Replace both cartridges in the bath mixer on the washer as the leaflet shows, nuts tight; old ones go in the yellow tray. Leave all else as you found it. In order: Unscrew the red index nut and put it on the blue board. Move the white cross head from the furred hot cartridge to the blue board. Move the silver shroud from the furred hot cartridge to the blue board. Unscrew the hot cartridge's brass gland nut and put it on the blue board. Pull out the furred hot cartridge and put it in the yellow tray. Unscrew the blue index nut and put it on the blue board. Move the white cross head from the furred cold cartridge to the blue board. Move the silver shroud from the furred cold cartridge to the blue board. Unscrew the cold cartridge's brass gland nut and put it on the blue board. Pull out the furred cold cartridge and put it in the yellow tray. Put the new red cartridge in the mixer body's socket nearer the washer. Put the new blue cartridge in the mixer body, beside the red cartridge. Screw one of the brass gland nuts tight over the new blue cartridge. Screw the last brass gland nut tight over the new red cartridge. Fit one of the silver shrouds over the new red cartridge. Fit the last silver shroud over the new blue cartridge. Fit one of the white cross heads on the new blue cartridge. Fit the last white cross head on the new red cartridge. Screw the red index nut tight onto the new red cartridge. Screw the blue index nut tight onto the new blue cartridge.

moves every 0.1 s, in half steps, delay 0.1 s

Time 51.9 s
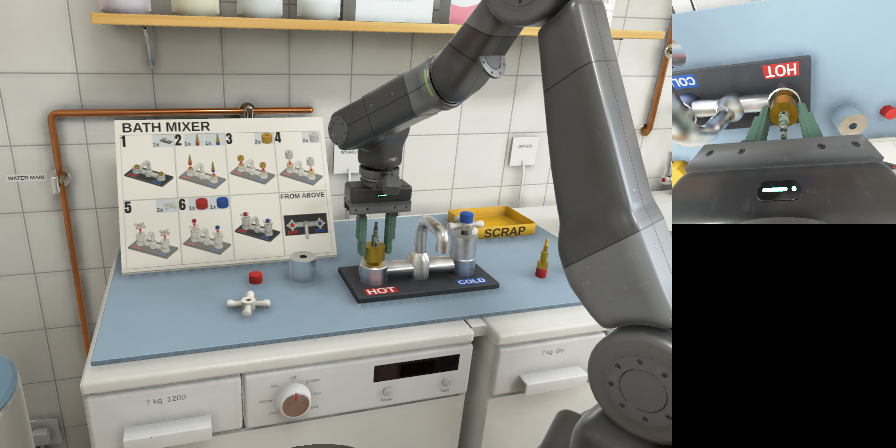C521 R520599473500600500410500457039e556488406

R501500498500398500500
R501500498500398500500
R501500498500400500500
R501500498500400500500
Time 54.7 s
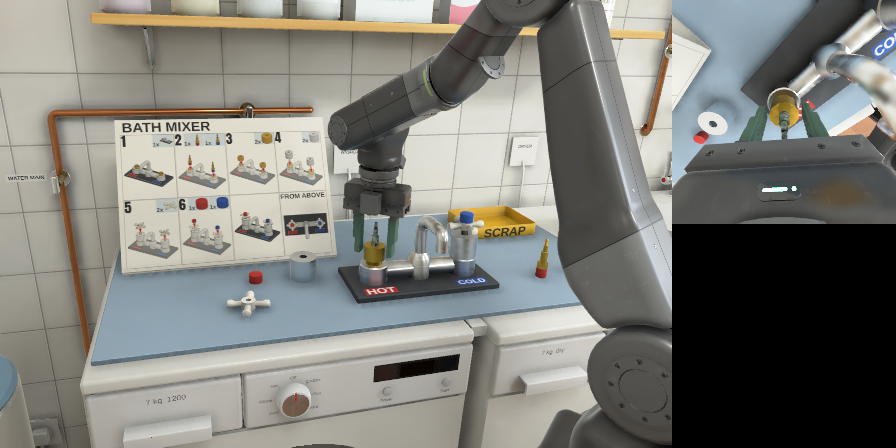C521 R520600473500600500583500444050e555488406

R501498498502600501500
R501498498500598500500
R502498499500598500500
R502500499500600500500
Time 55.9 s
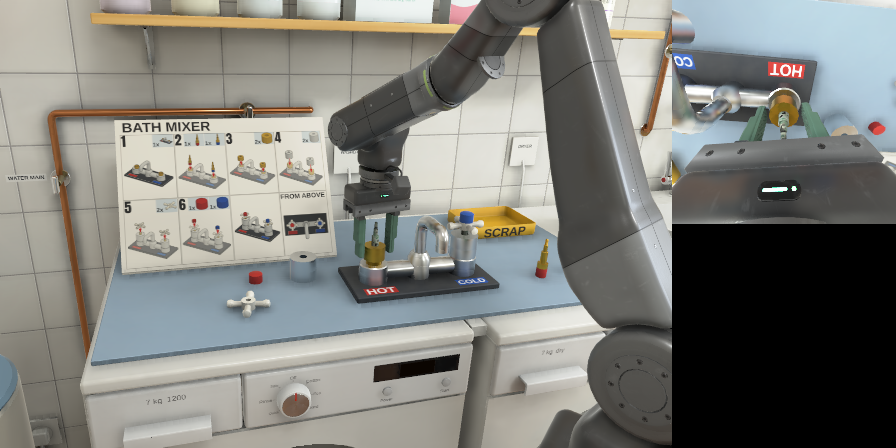C521 R520600473500600500403500476050e555488406

R501498498499600502500
R501498498500600500500
R501498498500600500500
R501498498500598500500
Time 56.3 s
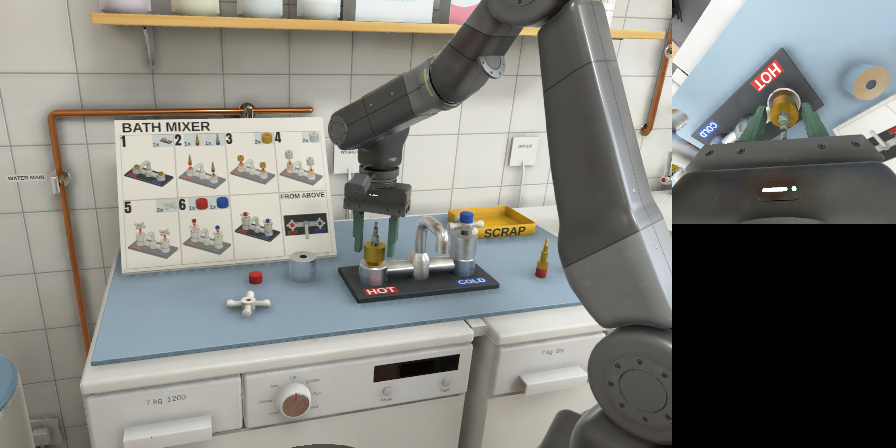C521 R520599473500600500414500550050e555488406

R502498499502592501500
R502498499502558501500
R501498496
hold
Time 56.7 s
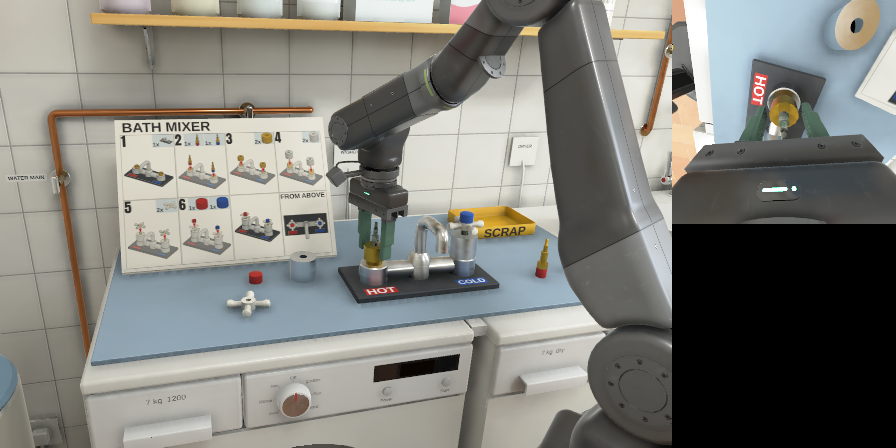C521 R520599473500600500444500583050e556488406

R501500498500500500460
R501500498500500500460
R501498498500500500460
hold
R502498499500500500460
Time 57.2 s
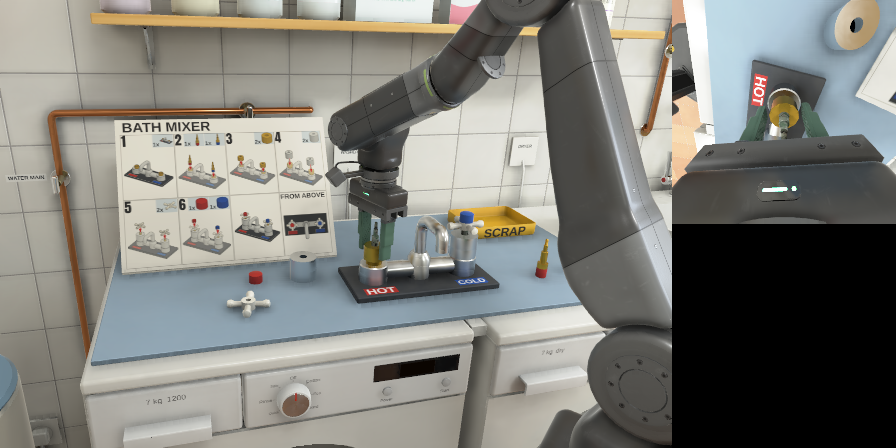C521 R520600473500600500444500583039e555488406

hold
hold
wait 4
R501498498500456500500
R501498498500414500500
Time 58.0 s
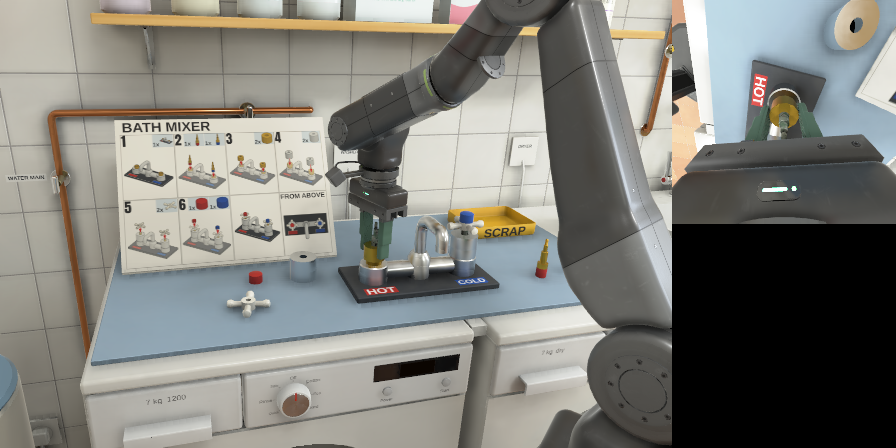C521 R520600473500600500433500574039e556488406

R501498498500402500500
R502498499500400500500
R501498498500400500500
R501498498500400500500
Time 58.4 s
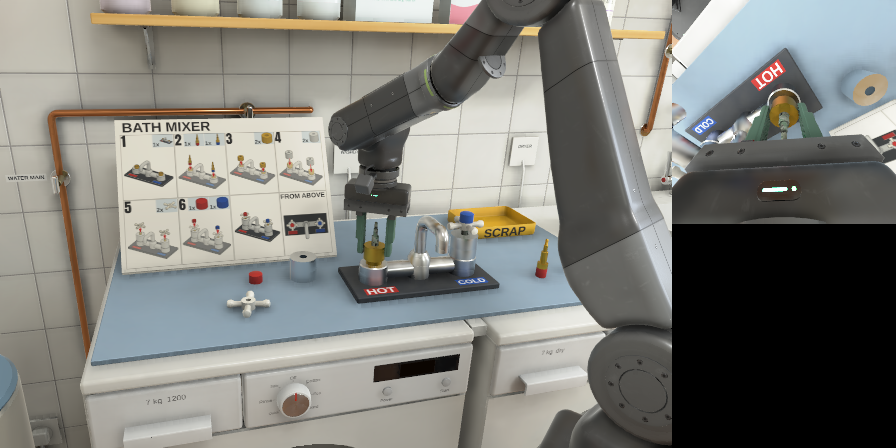C521 R520599473500600500400500507039e556488406

R501498498500400500500
R501498498500400500500
R501498498500400500500
R501498498500402500500
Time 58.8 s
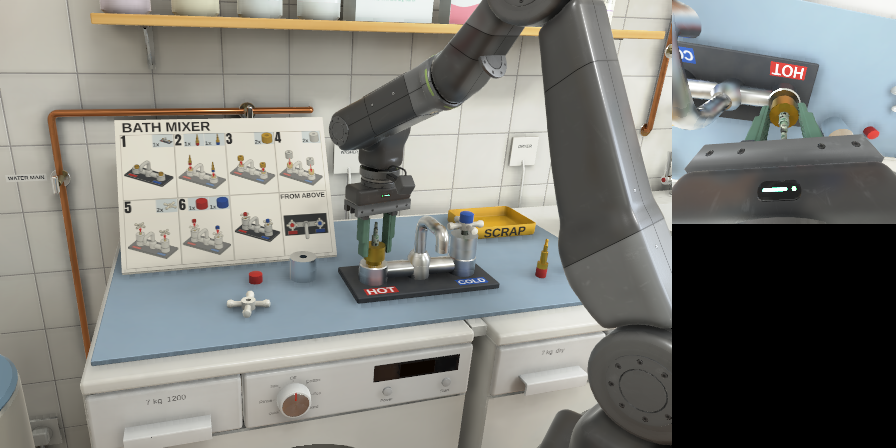C521 R520599473500600500423500436039e556488406

R501498498500402500500
R501498498500400500500
R501500498500400500500
R499500498500400500500
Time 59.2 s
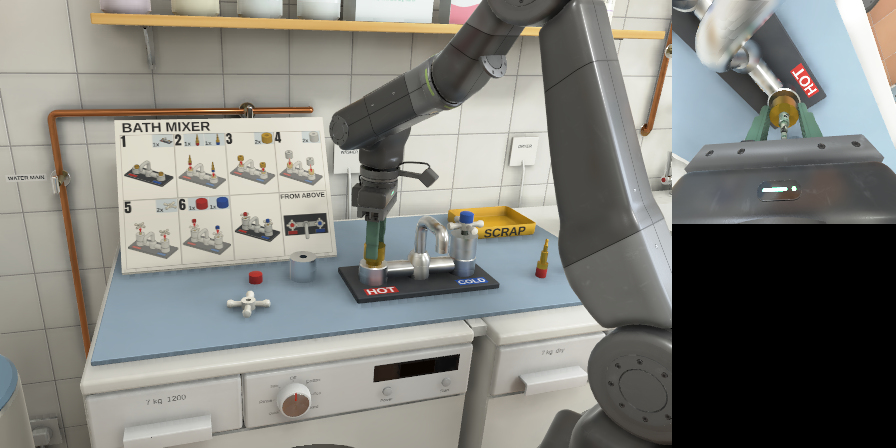C521 R520599473500600500489500401039e556488406

R499500498500400500500
R499500498500400500500
R499500498500400500500
R499500498500400500500
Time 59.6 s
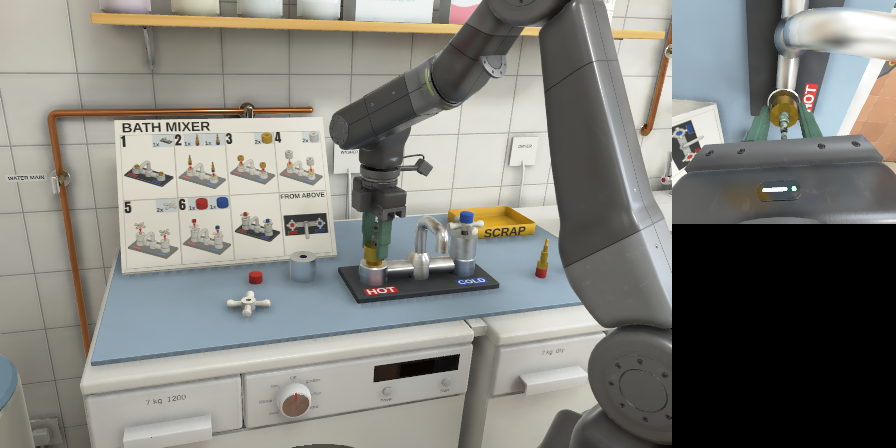C521 R520599473500600500561500421039e556488406

R499500496500400500500
R499500496500400500500
R501500496500400500500
R501500496500402500500
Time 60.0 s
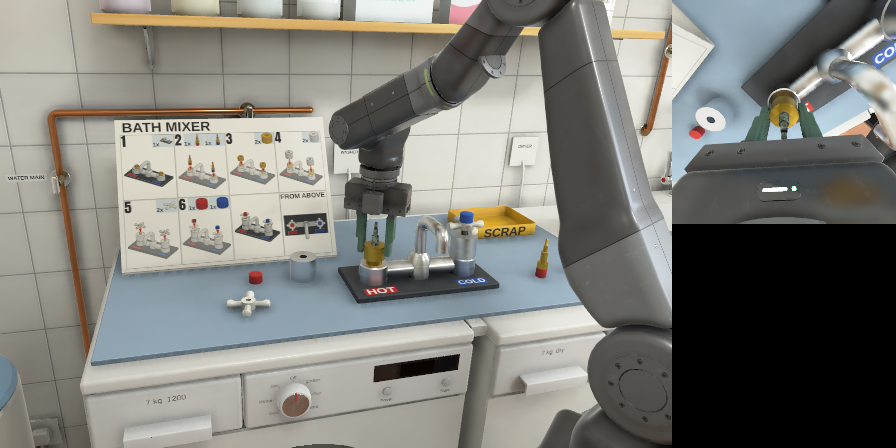C521 R520599473500600500599500486039e556488406

R501500496500402500500
R501500496500406500511
R501500496500442500500
hold
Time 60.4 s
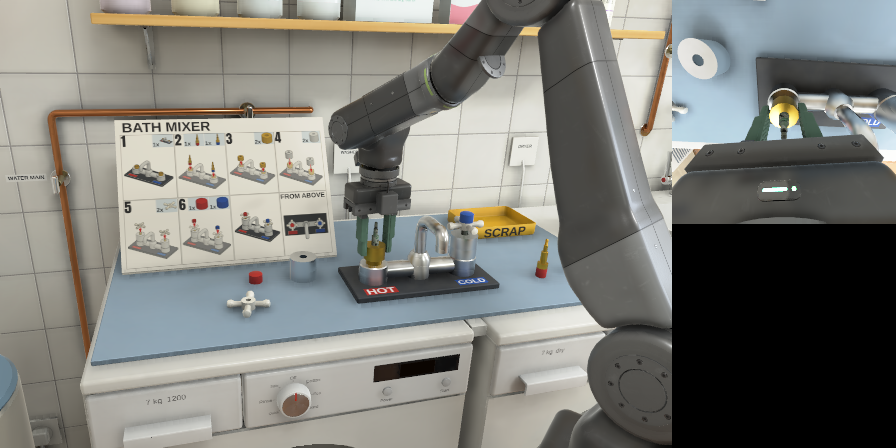C521 R520599473500600500589500547039e556488406

R501500496500498500500
R501498498500506500500
R501498498500542500500
R501498498500582500500
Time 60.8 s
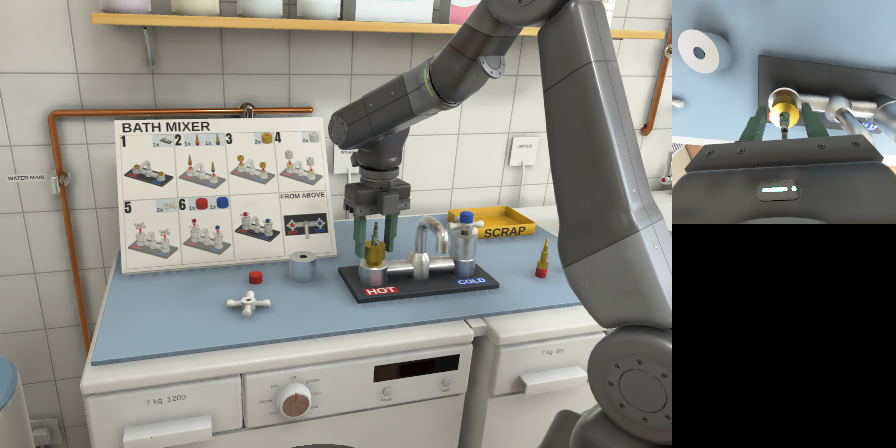C521 R520599473500600500594500535050e555488406

R502498499500598500500
R502500499502600501500
R501500498502600501500
R501498498500600500500
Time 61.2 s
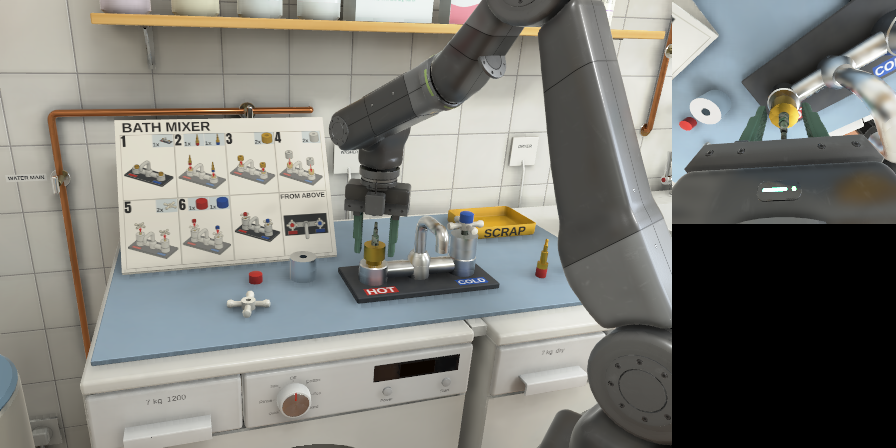C521 R520600473500600500592500461050e556488406

R501498498500598500500
R501498498500598500500
R501498496500600500500
R502498499500600500500
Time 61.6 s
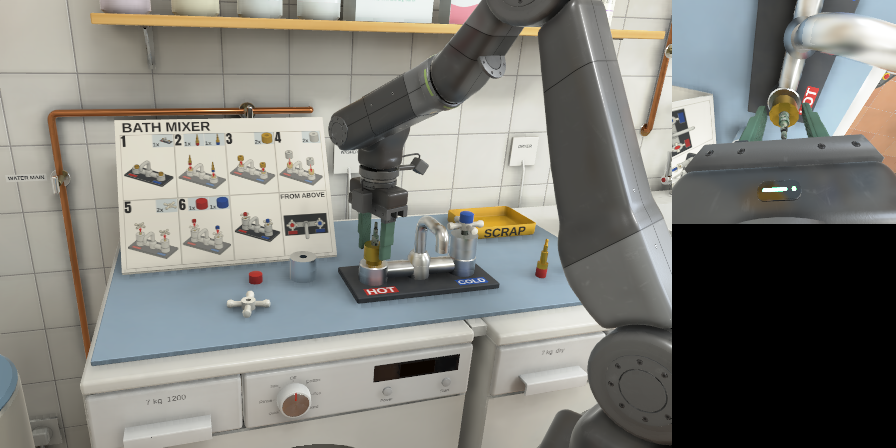C521 R520599473500600500539500408050e556488406

R502498499500600500500
R501498498500600500500
R501498498500600500500
R501500498500598500500
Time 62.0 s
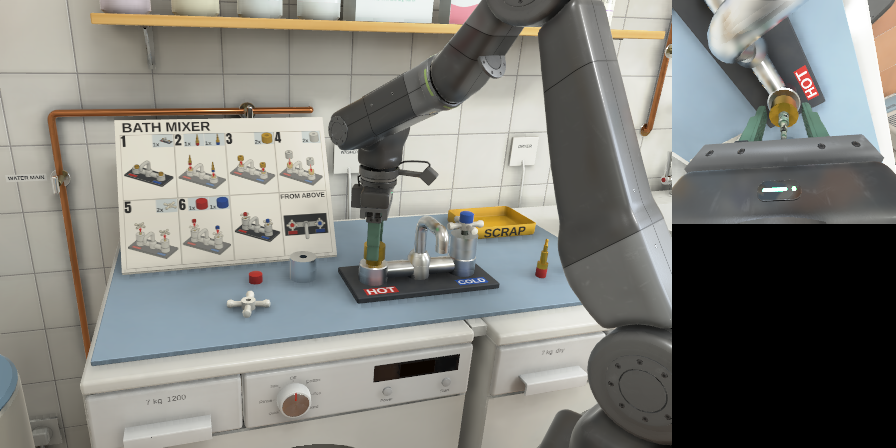C521 R520599473500600500464500407050e556488406

R501500498500598500500
R501498498500600500500
R501498498500600500500
R503498497500600500500
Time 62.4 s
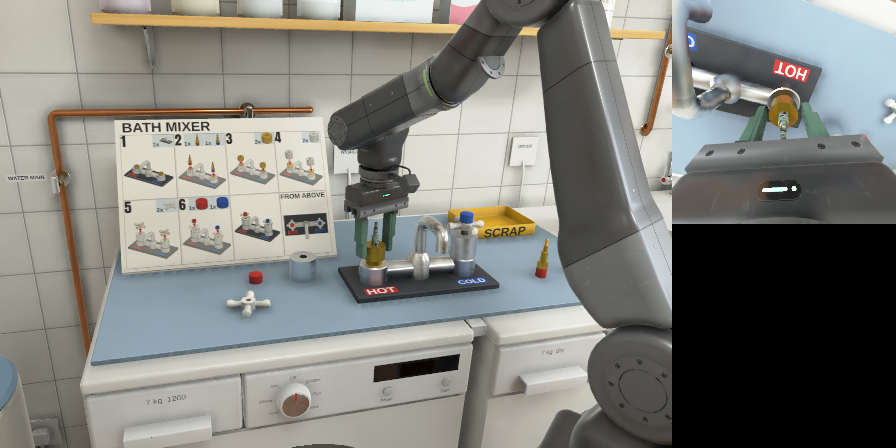C521 R520599473500600500409500458050e555488406

R503498497500600500500
R501498498502600501500
R501498498502600501500
R501498498500598500500
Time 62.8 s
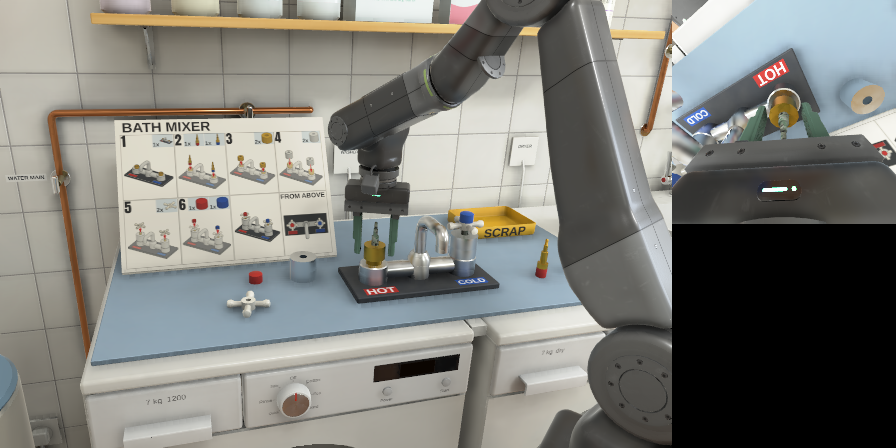C521 R520599473500600500406500533050e555488406

R501498498499598502500
R501500498500592500500
R502498499500558500500
hold
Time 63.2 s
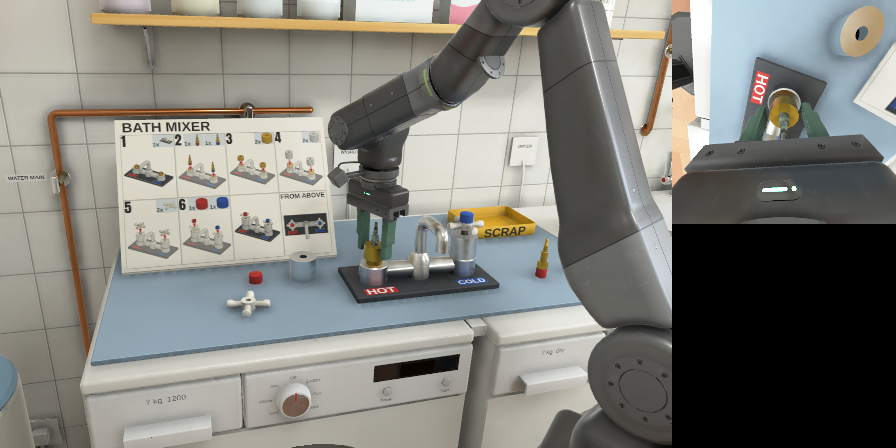C521 R520599473500600500443501582050e555488406

hold
R501500498502500501460
R501500498502500501460
R501498496500500500460
